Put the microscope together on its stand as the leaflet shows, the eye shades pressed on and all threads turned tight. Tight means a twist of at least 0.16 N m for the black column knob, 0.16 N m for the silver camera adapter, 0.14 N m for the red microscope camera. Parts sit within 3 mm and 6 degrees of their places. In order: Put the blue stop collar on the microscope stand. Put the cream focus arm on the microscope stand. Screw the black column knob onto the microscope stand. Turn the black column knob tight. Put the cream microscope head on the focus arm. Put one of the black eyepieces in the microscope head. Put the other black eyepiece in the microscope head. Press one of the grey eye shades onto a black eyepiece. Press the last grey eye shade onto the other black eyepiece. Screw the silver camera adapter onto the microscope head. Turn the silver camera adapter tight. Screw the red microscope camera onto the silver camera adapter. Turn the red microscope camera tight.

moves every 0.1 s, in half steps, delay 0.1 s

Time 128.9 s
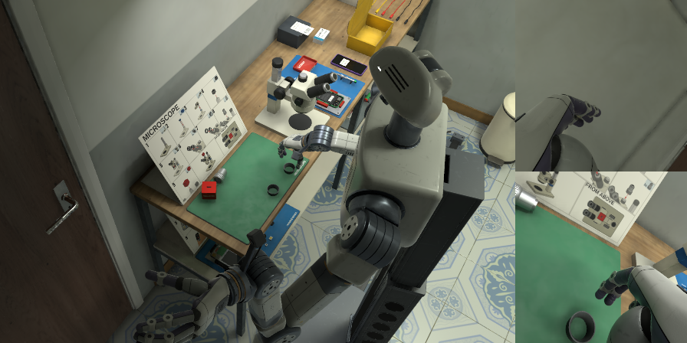C552 R543842528500600500431500573060t515509624i524584625m506584625r490540566l478539560e641791492 L463688329402483500494535594096t515512623i521394624m504394625r487393622l472396602e522788357

R500546500e499500506
R500542500e500500512
R500536500
R500528500
hold
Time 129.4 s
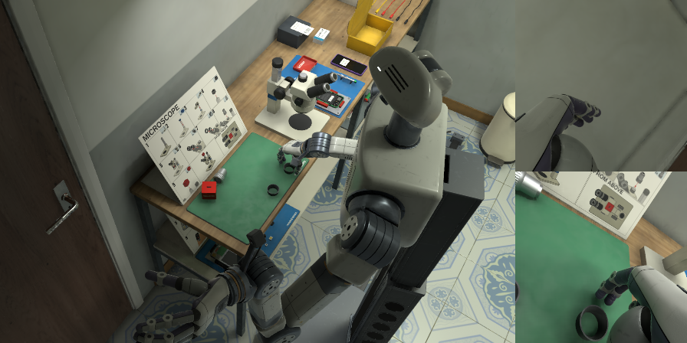C552 R543851528500600500431500573060t515509624i524584625m506584625r490540566l478539560e640791492 L463688329402483500494535594096t515512623i521394624m504394625r487393622l472396602e522788357

R500506500
hold
hold
hold
Rt500505500i500495500m500495500
hold
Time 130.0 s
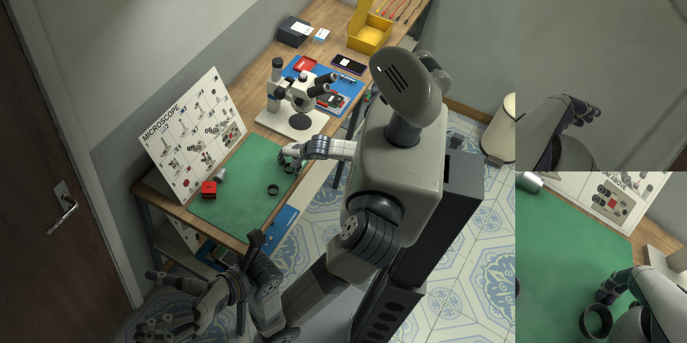C552 R543853528500600500431500573059t515509624i524584625m506584625r490540566l478539560e640791492 L463688329402483500494535594096t515512623i521394624m504394625r487393622l472396602e522788357

Rt500505500i500495500m500495500
Rt500504500i500495500m500495500
Rt500504500i500495500m500495500
Rt500504500i500495500m500495500
Rt500504500i500495500m500495500
